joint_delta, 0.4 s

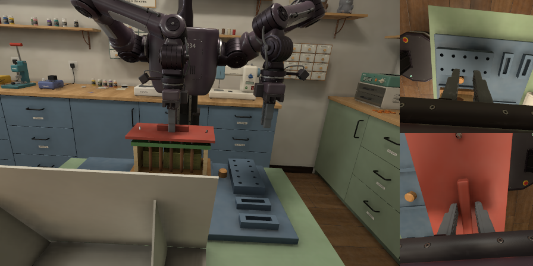R joints 119 11 -112 100 -69 25 89, 440 2 179, 0 1 -100, -100 0 0, 28. L joints 140 48 -138 109 -73 27 51, 462 284 214, 0 0 -100, 100 -1 0, 22. Torso joints 724. Base. Camera 1146 89 409, -94 0 -33, -2 100 5

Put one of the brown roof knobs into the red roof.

R539482494437485560396520 L499500499499501499499500 B500500500
